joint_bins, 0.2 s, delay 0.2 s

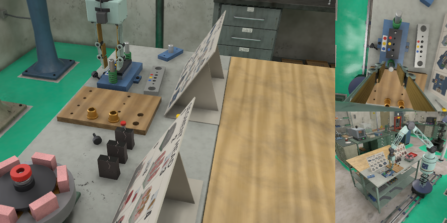R joints 30 45 103 0 32 -31, 707 -394 966, 1 0 -100, 1 -100 0, 46. Torso joints 225. Base. Camera -358 -855 1515, 81 18 -56, 23 -97 2

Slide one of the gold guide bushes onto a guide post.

131 122 137 128 125 125 66 128 128 128 128
